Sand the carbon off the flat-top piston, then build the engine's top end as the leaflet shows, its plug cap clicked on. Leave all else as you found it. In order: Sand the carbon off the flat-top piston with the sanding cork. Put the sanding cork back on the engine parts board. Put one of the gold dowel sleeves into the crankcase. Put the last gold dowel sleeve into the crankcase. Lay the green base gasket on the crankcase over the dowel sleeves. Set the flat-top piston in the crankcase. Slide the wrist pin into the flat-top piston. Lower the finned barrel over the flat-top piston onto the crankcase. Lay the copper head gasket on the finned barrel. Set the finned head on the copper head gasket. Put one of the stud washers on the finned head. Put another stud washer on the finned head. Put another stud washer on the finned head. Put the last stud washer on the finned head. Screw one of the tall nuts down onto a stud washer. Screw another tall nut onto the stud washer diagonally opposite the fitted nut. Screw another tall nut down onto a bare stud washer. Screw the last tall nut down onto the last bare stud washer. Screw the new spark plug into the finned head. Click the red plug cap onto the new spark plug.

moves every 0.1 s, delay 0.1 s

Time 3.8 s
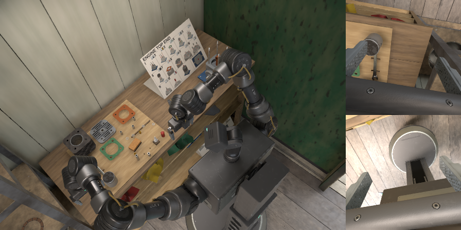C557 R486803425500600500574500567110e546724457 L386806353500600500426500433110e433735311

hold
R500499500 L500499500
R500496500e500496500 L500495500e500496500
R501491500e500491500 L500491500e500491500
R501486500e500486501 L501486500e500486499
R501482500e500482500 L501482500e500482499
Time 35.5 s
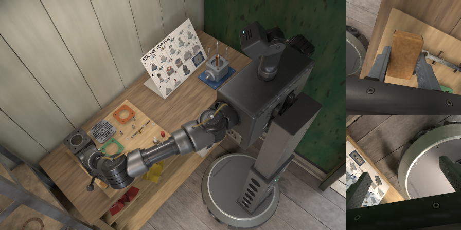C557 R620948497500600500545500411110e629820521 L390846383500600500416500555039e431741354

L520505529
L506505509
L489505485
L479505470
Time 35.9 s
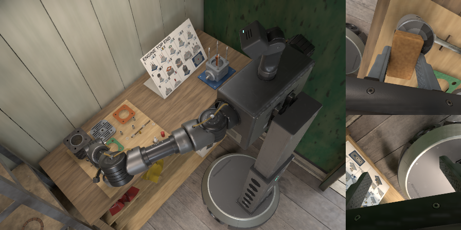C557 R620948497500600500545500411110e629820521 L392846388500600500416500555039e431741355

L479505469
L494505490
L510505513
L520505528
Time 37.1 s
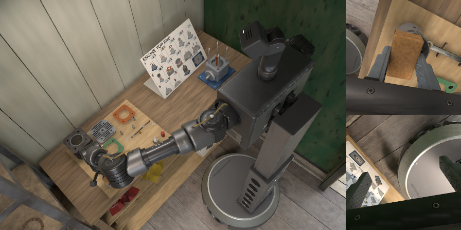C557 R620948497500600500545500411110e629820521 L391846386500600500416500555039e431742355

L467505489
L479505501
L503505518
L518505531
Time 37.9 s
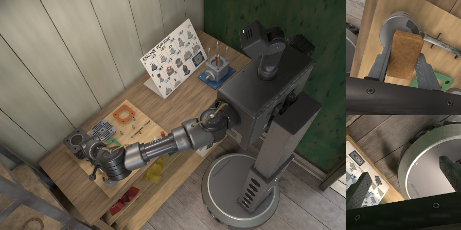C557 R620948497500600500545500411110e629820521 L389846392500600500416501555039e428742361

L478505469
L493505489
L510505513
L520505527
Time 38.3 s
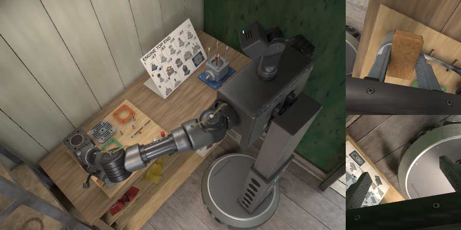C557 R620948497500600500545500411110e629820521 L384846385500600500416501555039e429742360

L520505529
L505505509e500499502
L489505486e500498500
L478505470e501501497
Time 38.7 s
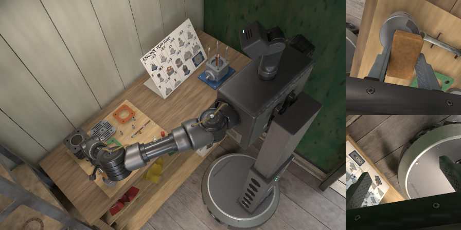C557 R620948497500600500545500411110e629820521 L389846392500600500416501555039e428742361

L479505470
L494505490
L510505512
L520505528
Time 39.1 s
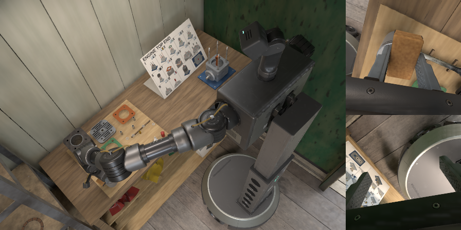C557 R620948497500600500545500411110e629820521 L385846386500600500416501555039e429742360

L520505529
L505505509
L489505485
L479505470
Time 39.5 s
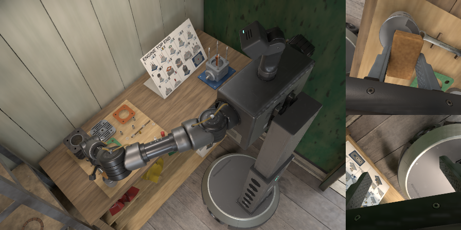C557 R620948497500600500545500411110e629820521 L388846392500600500416501555039e428742361

L480505469
L493505489
L509505513
L520505529
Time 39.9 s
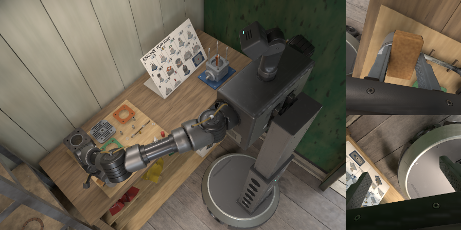C557 R620948497500600500545500411110e629820521 L385846386500600500416501555039e429742360

L520505529e498499505
L506505509e500498502
L489505486
L478505470
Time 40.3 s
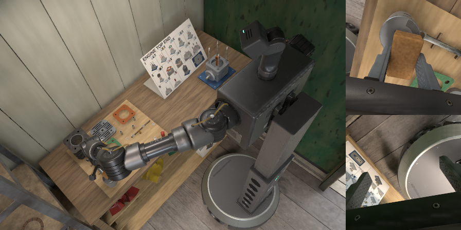C557 R620948497500600500545500411110e629820521 L388846391500600500416501555039e428742361

L479505469
L494505490
L509505513
L520505528
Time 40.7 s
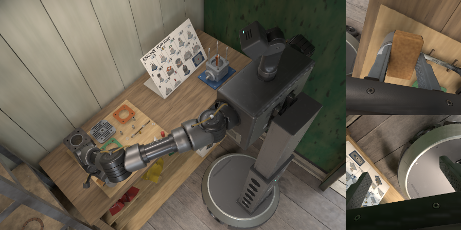C557 R620948497500600500545500411110e629820521 L385846386500600500416501555039e429742360

L520505529
L506505509
L489505485
L478505469
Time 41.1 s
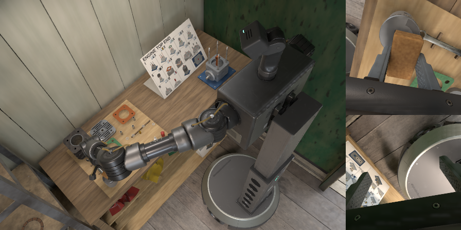C557 R620948497500600500545500411110e629820521 L388846391501600500416501555039e428742361

L479505469
L494505490
L510505514
L520505529e500497503
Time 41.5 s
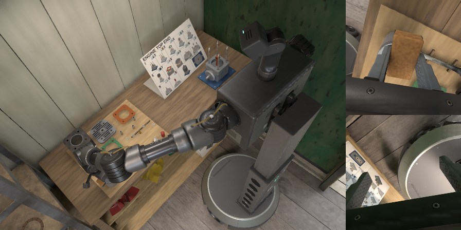C557 R620948497500600500545500411110e629820521 L385846386500600500416500555039e429742360

L519505529e498498506
L505505509e499499503
L489505485
L479505470
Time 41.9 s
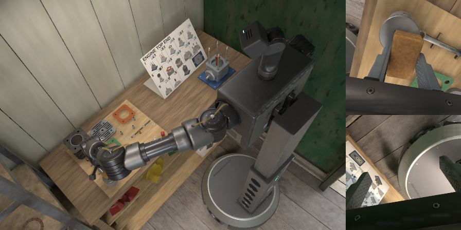C557 R620948497500600500545500411110e629820521 L388846391500600500416501555039e428741361

L479505469
L493505489
L510505513
L520505528
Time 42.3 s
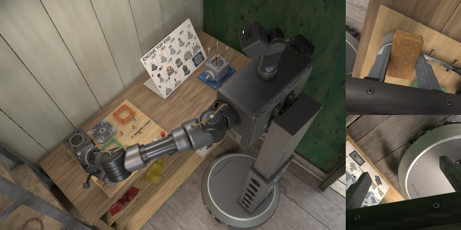C557 R620948497500600500545500411110e629820521 L384846385500600500416500555039e429742361

L520505529
L506505509
L491504488
L487498482
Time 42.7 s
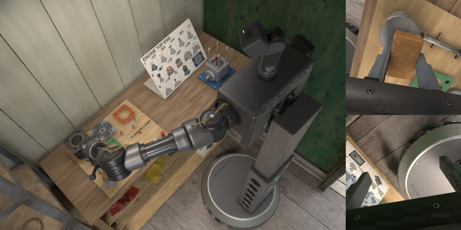C557 R620948497500600500545500411110e629820521 L388846391501600500416501555039e428742361

L489491491
L483487504
L475487512
L470491515
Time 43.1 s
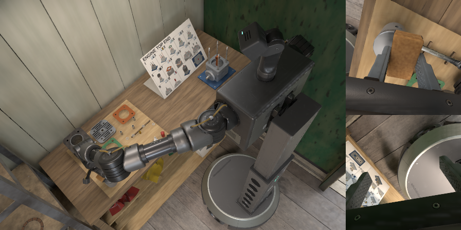C557 R620948496500600500545500411110e629820521 L380842390500600500416500555039e427741365

L471495514
L477498509
L485498505
L493498502
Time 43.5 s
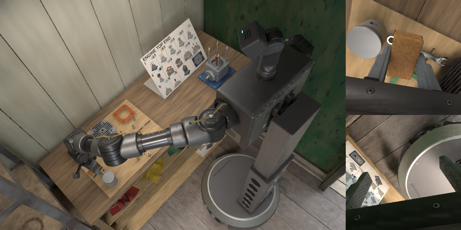C557 R620948497500600500545500411110e629820521 L371840394501600500416501555039e425743376

L498499501
hold
hold
L500500500
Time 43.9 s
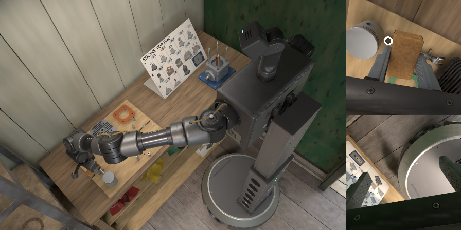C557 R620948497500600500545500411110e629820521 L370840394500600500416500555039e424744379

L501496502
L503488506
L509493516e501491498
L518510529e500499504
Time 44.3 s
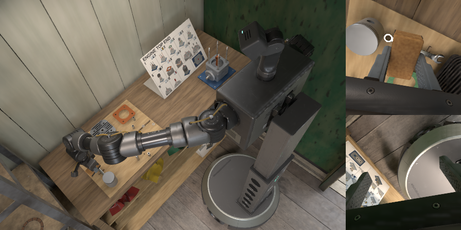C557 R620948497500600500545500411110e629820521 L371837396500600500416500555039e424742378

L527526538e500507508
L533530541
L539527541
L543521540
